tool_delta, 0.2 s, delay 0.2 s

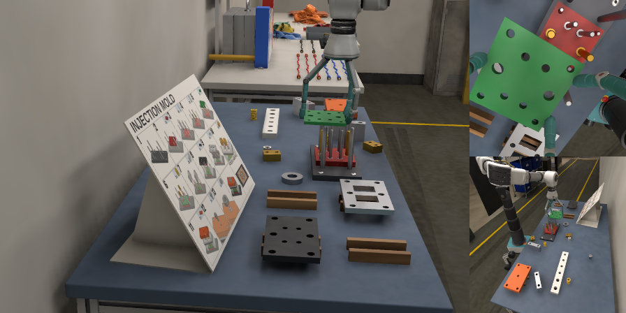R 258 381 1403, 0 100 -1, 100 0 -10, 95, tips 0 -85 199, 31 23 199, -32 22 199. Base. Camera 532, 0 33 94, 100 -1 0

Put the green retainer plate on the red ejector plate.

R515496503500501500485t500519503i494484498m504488498 B500500500
